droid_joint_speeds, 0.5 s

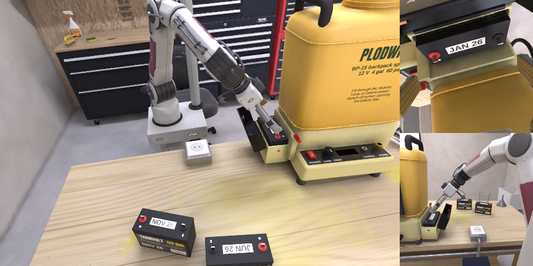R joints -26 18 97 -135 -57 98, 445 386 184, -3 65 -76, -99 6 9, 144. Camera 1050 74 635, -78 7 -62, 15 99 -7

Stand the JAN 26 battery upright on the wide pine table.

[-0.01, 0.01, 0.01, 0.01, 0.02, -0.01, 0.00]
